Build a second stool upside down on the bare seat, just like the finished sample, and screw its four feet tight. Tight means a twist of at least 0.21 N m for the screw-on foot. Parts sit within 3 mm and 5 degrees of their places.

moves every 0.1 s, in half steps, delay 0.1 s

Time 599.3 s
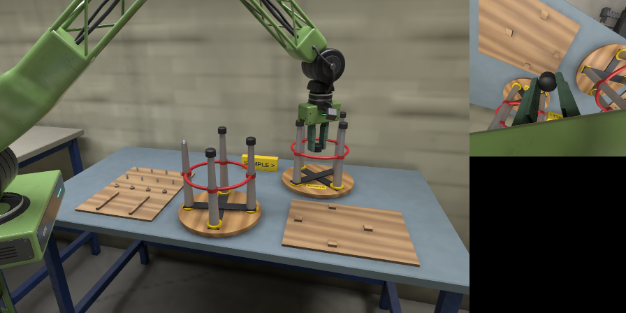C521 R558585473501600500410501457028e470450450

R394470522501458502500
R392474522499458502500
R392478522499458502500
R392480522501460502500
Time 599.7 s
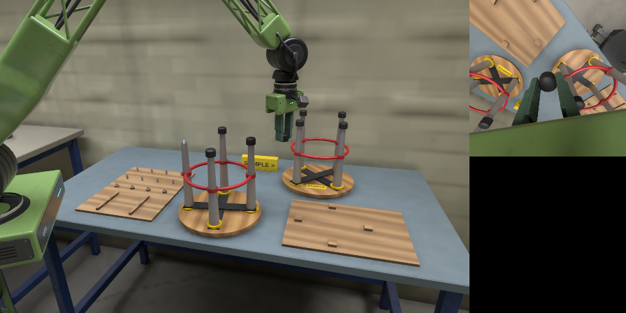C521 R531578478500600500431500428028e449433452

R392482522501460502500
R391486525501458502500
R390490523501458502500
R390492523500460500500
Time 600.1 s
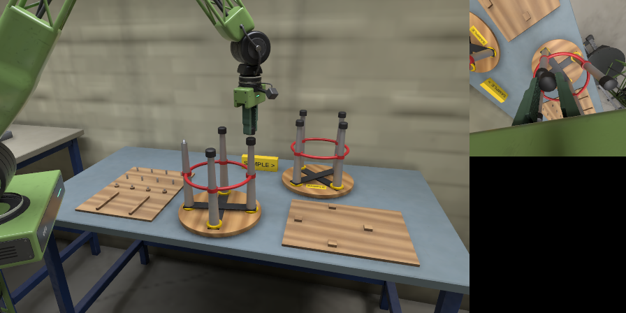C521 R509575482500600500454500411028e437426453

R390496523500460500500
R388502523499462502500
R388506523499466502500
R394514522501476502500
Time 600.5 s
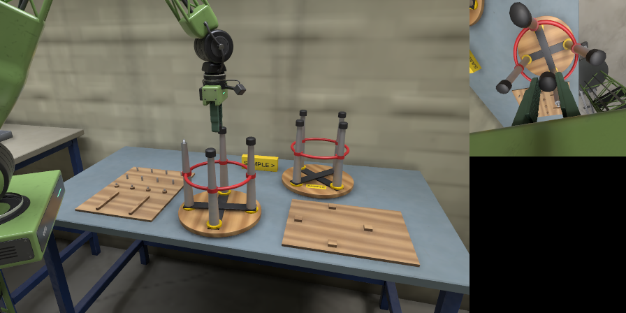C521 R484574486500600500483500401028e422419455

R403518519501484502500
R430518516501492502500
R453514511
R478508504500500500500
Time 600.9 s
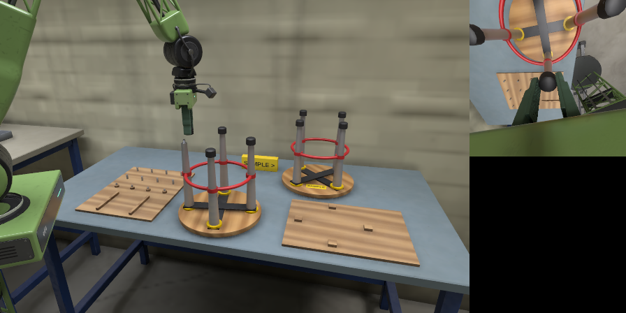C521 R464577491500600500497500400028e413416458

hold
hold
hold
R500508500
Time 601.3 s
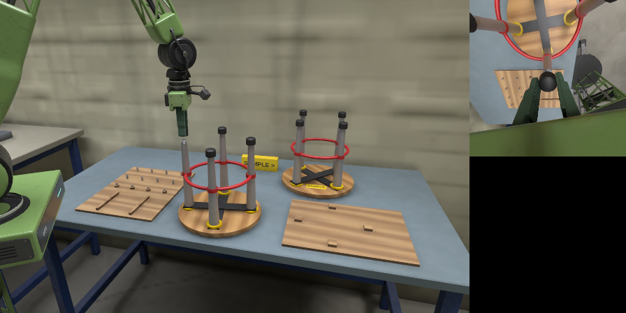C521 R461578491500600500497500400028e412415459

R501514502502500499500
R501516502
R500514500
R500514500
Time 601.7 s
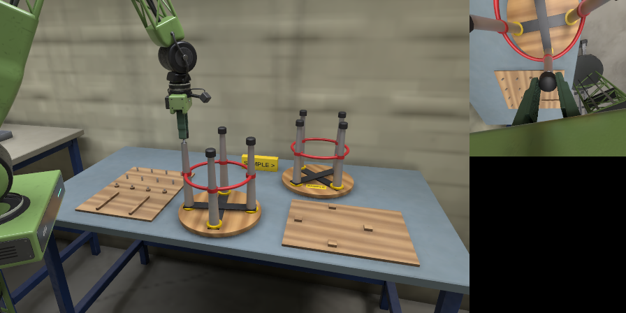C521 R461581491500600500497500400028e415417460

R500514500
R500508500
hold
hold
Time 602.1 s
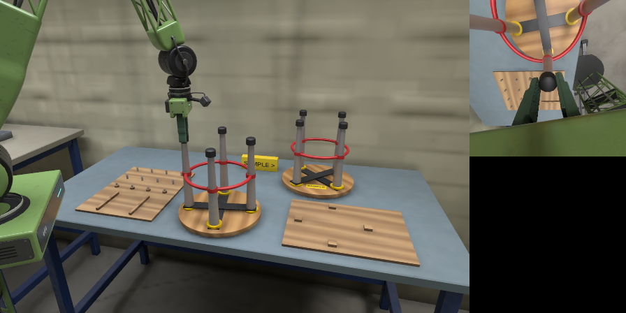C521 R461583491500600501497501400028e416418461

R500502500500534500500
R500502500500568500500
R501502502500578500500
R501502502500578500500
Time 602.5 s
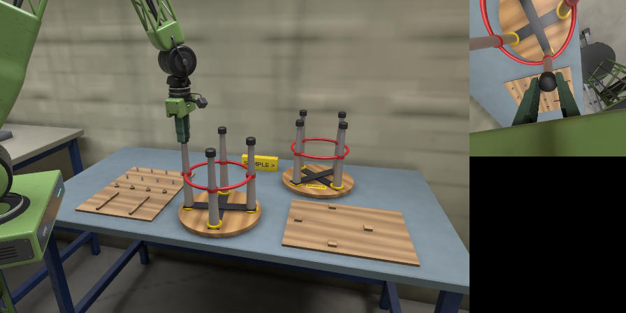C521 R461583491500600501465501406028e416418461

R502502499500578500500
R502502499500578500500
R501502502500578500500
R501502502500578500500
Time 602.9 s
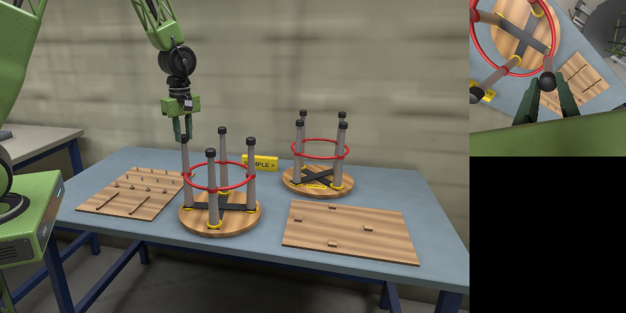C521 R461583491501600500414501449028e416418461

R502502499500578500500
R502502499500580500500
R502502499500580500500
R501502502500578500500
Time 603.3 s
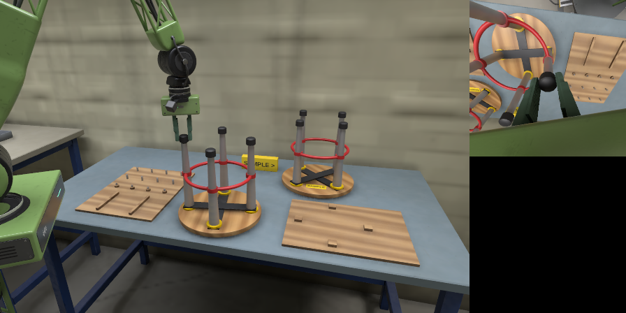C521 R461583491501600500400501506028e416418461

R501502502500578500500
R502502499500578500500
R502502499500578500500
R502502499500578500500
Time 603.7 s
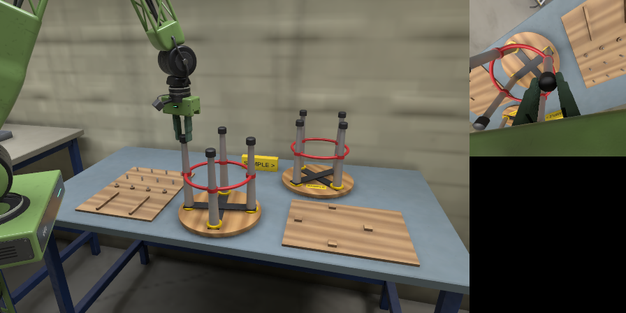C521 R461583491501600499421501561028e416418462

R502502499500580500500
R502502499502580499500
R500502500502580499500
R500502500500582500500
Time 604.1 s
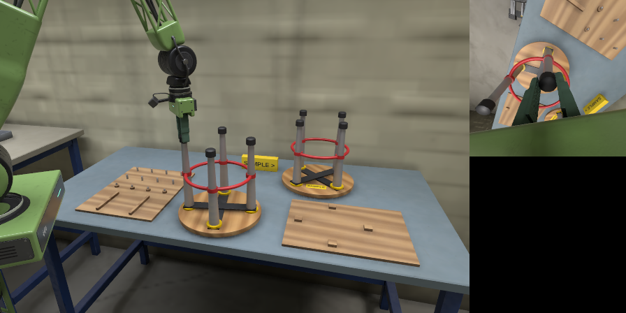C521 R461583491501600500463501593028e416418462

R502502499500582500500
R502502499500580500500
R502502499500580500500
R500502500500582500500
